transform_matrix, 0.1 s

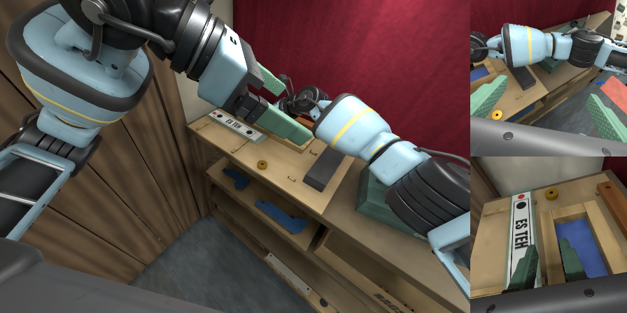R 754 48 64, 41 70 -58, 86 -50 0, 31. L 440 -8 295, 22 -79 -58, -96 -26 0, 110. Base. Camera 212 16 427, 67 14 -73, 20 -98 0
right matrix: 0.293 0.864 0.410 0.754 0.501 -0.504 0.704 0.048 0.815 -0.001 -0.580 0.064; gripper: 0.031
left matrix: 0.148 -0.964 0.219 0.440 -0.556 -0.264 -0.788 -0.008 0.818 -0.005 -0.575 0.295; gripper: 0.110
base: 0.000 0.000 0.000

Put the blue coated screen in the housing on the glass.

right matrix: 0.295 0.862 0.412 0.754 0.500 -0.507 0.702 0.049 0.814 -0.001 -0.581 0.047
left matrix: 0.148 -0.965 0.219 0.440 -0.556 -0.264 -0.788 -0.009 0.818 -0.005 -0.575 0.295
